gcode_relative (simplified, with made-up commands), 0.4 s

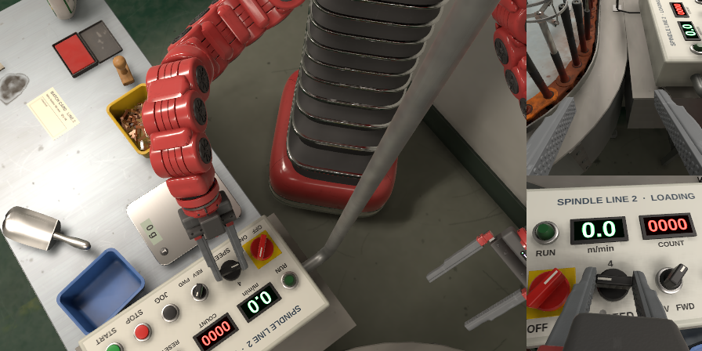R 686 -219 265, 54 37 -76, 57 -82 0, 36. L 684 142 327, 57 -61 -56, -68 -73 10, 80. Camera 830 -138 1169, -33 -5 -94, -17 99 0

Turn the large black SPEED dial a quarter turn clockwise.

T1 G91 G1 X-0.9 Y0.9 Z0.1 A1.0 B0.4 C-15.3 S0.0
T2 G91 G1 X0.0 Y-0.1 Z0.0
